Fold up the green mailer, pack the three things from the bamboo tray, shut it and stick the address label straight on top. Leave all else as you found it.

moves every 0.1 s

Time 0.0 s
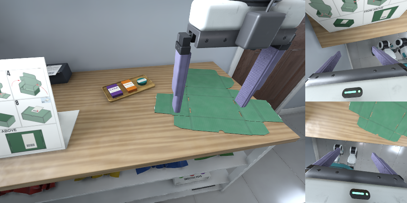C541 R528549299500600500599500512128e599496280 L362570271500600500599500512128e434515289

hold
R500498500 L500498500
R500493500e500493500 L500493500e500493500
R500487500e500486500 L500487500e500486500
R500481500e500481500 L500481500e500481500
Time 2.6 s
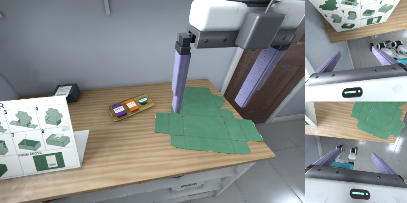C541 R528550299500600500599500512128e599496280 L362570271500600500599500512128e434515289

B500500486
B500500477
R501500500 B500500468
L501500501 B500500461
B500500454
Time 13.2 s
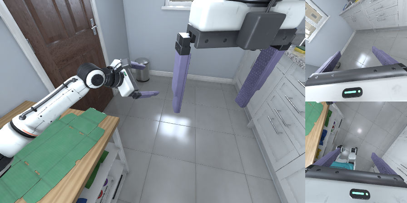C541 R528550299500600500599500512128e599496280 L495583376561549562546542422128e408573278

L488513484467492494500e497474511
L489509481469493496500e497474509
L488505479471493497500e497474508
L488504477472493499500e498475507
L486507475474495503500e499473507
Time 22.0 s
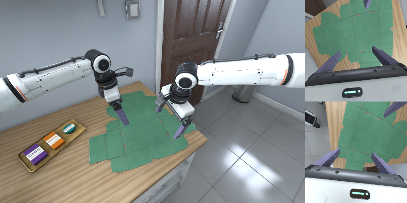C541 R514615341489598515453482586128e589531301 L465613356513598515534510406128e410545287

R512497490492510495500e496503502
R509497491494508496500e498502501
R506498493496506497500e498502501
R504498495497503498500e498501501
R503499497498501498500e498502501
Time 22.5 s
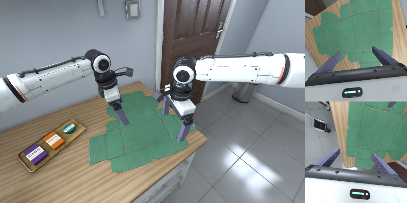C541 R519614336497600505465494593128e588532302 L465613356513598515534510406128e409545287

Re500501500
hold
hold
R488524496 L510524504500500500471
R477548492500501500496 L519548508500499500460
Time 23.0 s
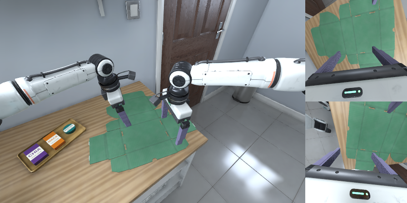C541 R516621335499600505465495594128e586535303 L468620358513598515534510406128e411547288

R474556491500501500500 L522556510500499500460
R477549492501500501500e477522506 L520549509501499500460
R485530494e486512503 L513531504501499500460
R494512498e494507501 L506513502500499500470
hold
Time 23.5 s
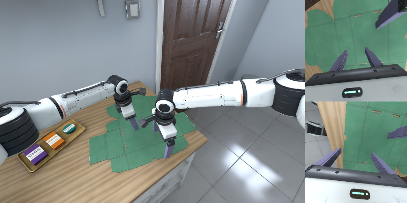C541 R508638332498600505466494594124e576545305 L475638361513598515536510407071e424558289

R500500500
hold
hold
R501509500 L500513500
R501518500 L501526500
R501518500 L501527500
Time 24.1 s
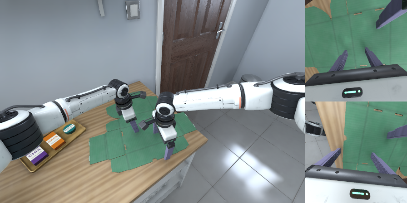C541 R508642332498600505465494594124e575548305 L475643361513598515536510407071e426561289

R500512501 L500519500
R500508501 L500519500
R500505502 L500519500501500501500
hold
hold
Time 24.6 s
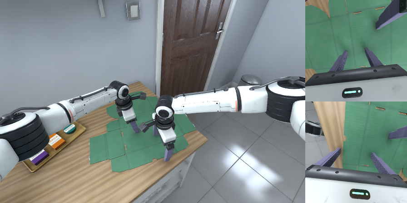C541 R508645332498600504465495594124e574550306 L475644361513598514536508407070e428562290

R497502509
R495500514
R495499513
hold
R498497507503501501500
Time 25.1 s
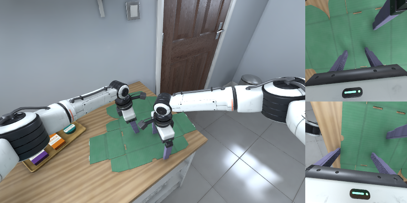C541 R507645334499600504465496594126e572550307 L475644361513598513536508407070e428562290

R499495507503503503500
R502497507500508511500
R503499507497510517500
R498499506498499513500
R491497505502487506500e505497499
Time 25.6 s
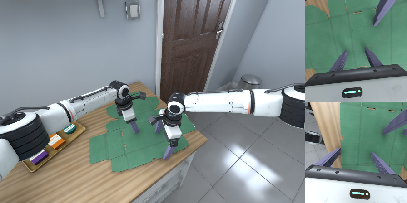C541 R508644335482598502472493596125e583552303 L474644361513598513536508407070e428562290

R492493505509490501500e504491500
R497487506516500500500e509485499
R499481507518505500500e511484498
R498479508516505500500e506487499 L500519500
R496478510515503498500
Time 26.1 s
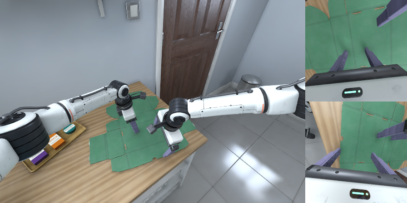C541 R506636336483595525468471590124e586546303 L475644362513598513536508407070e428562290

R497482507512502496500
R498489505
R499497503502500499500
hold
hold
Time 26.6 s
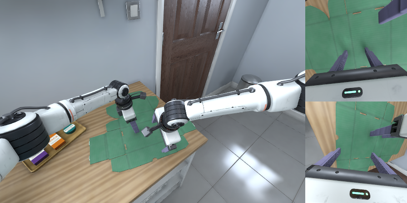C541 R505631337487592536468461587124e584543304 L475644361513598513536508407070e429562290

R500502502499500500500
hold
R502508499494500498500
R504519494485500494500
R505525492480499493500
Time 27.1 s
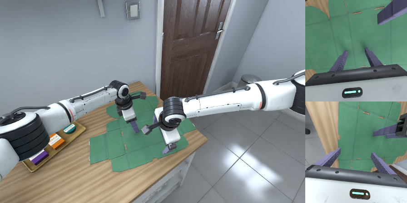C541 R506635336491596526467472590124e582544305 L475644361513598513535508407070e428562290

R504525492480499493500
R503522494486500495500
R501519497494500498500
R500513501
R500507502500500500500
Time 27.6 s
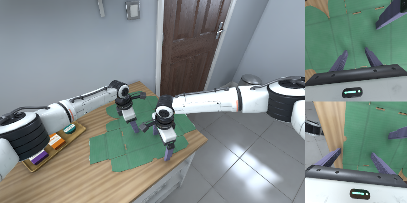C541 R508645332498600505465495593124e575550306 L475644361513598513535508407070e428562290

hold
hold
R497502510
R494500517
R495500514
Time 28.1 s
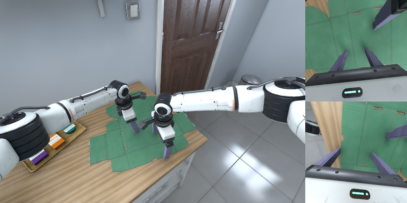C541 R507645335499600504465496593126e572550306 L475644361513598513535508407070e428562290

R497499509
R498496508503501502500
R499494508503503503500
R502497508500508511500e524497495
R503500508498510518500e537503490
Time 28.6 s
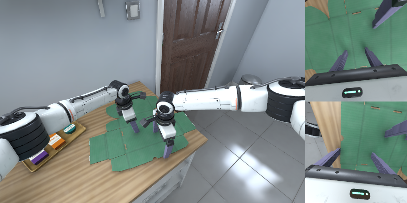C541 R508644335493600503470495595126e577550306 L475644362513598514536508407070e429562290

R497500507499499513500
R490497505503488505500
R492492505510491501500
R497487507515500501500
R499482507517505501500
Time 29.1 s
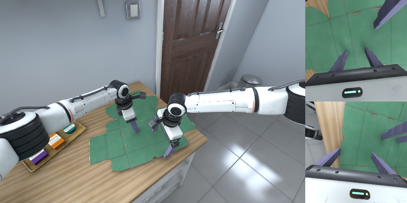C541 R507641335482598511464483592126e585549303 L475643362513598514536508407070e428562290

R499480507517505500500
R496478509515504498500
R494478510513502497500
R494485510508501499500
hold
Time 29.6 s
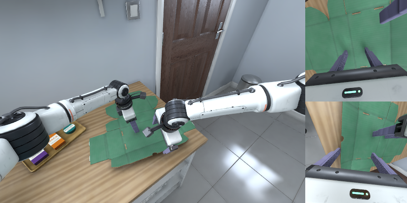C541 R506632336488593534466464587126e585543304 L475643362513598514536508407070e428562290

hold
R496498507
R496497508502501502492
R494489515
R492481522502500501467
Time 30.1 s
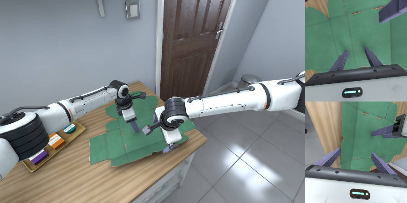C541 R506630338488594533467465587126e584543304 L475643362513598514536508407070e428562290

R491483525
R493491523501501501462e492493503
R493499521
R493504521501500501475
R493514519500500500500
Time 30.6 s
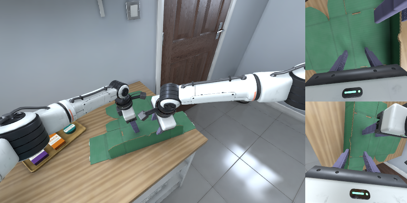C541 R502626348487593533467464587049e579541306 L475644362513598514536508407070e428562290

R494521519499500499491
R495528516495500498500
R496529514493500498500
R497521509495500498500
R500515503
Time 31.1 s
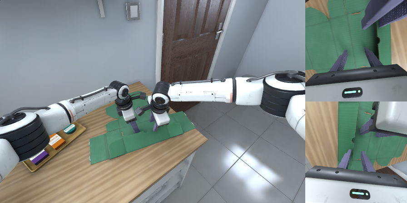C541 R499634355490596526466473590040e570547308 L475644362513598515536509407069e428562290

R504501493497500499500
R509488481493501497500 L500515499
R512482471492502497500e512483499 L496492497502499501500e483491500
R514483467492504498504 L492467494502495501496
R516481476492518499500 L489457486500482500500
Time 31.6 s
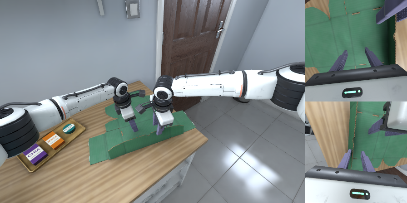C542 R504628342494599514468484593040e575541305 L473637359512598515539509408071e422557289

R517478490491534500505 L489467475496467500489
R518484503492543501500 L488481469494457500500
R519492510495548502500e505494499 L488487467493453499494e479490494
R520496512496549501500 L488489465493452499500
R519498514497549501506 L488489464493452499495
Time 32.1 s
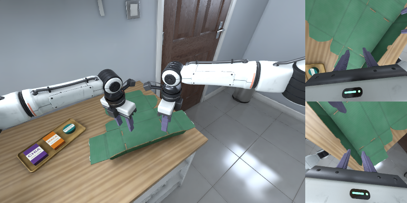C541 R514620344499600505546496589045e579538305 L467625343503599511592502461054e409551286

R519500512498549502500 L489490465493452499500
R519501508500549503500 L489492467494451499500
R518501504503549504500e520496493 L490494470499451499500e481498490
R517502501506549505500e524495491 L491497473504452500500
R517503497508548506500e528496488 L493500476509452501500
